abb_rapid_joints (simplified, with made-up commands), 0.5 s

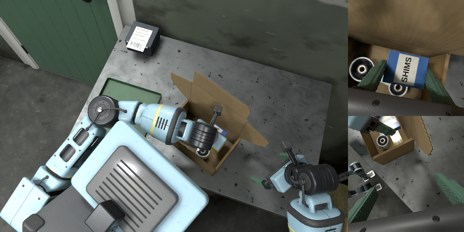R joints 135 50 -62 84 -71 104 -29, 552 -281 224, 13 42 -90, 95 -30 0, 110. L joints 143 0 -89 77 -98 88 72, 586 -73 126, 45 -2 -89, -7 -100 -1, 71. Torso joints 288. Base. Camera 209 -174 1161, 31 23 -92, 57 -82 -1
T_ROB_R: MoveAbsJ [134.6,50.4,-61.8,84.3,-71.0,104.3,-29.0], v10, fine, tool0;
T_ROB_R: g_MoveTo 110.0;
T_ROB_L: MoveAbsJ [142.7,0.3,-89.3,76.9,-97.9,87.5,72.5], v10, fine, tool0;
T_ROB_L: g_MoveTo 70.7;
Set_torso [288.5];
Set_base [0.0,0.0,0.0];

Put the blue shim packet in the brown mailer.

T_ROB_L: MoveAbsJ [136.4,0.4,-93.7,78.7,-103.5,82.3,75.4], v150, fine, tool0;
T_ROB_L: g_MoveTo 69.7;
Set_base [0.1,0.0,0.0];
